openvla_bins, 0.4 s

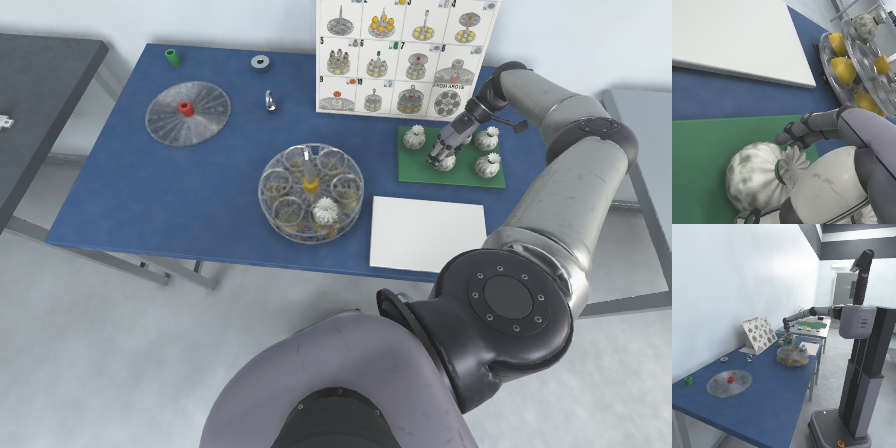R 275 -168 726, 1 39 92, -87 47 -19, 61, tips 13 2 104, 20 75 105, 5 76 105, -8 34 55. Base. Head -24 67. Camera 645, 0 -39 -92

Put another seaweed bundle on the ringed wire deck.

128 128 128 128 128 128 149 128 133 128 128 121 128 128 123 128 128 128 128 128 128 128 128 128
